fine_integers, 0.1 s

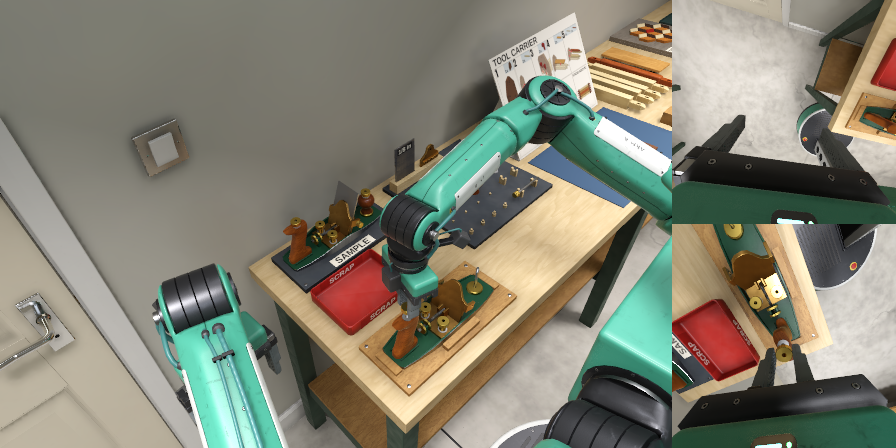R 438 193 156, -1 0 -100, -95 33 1, 24. L 464 528 260, 0 0 -100, 0 -100 0, 110. Base. Camera 90 627 894, 56 -46 -69, -69 -72 -9
43771,19272,15637,18199,-25542,-74,2422,46356,52754,25968,31405,13,-41,11000,0,0,0

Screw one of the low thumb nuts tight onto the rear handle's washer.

43760,19251,15462,18197,-25562,-71,0,46336,52761,25980,31412,13,-19,11000,-12,9,4
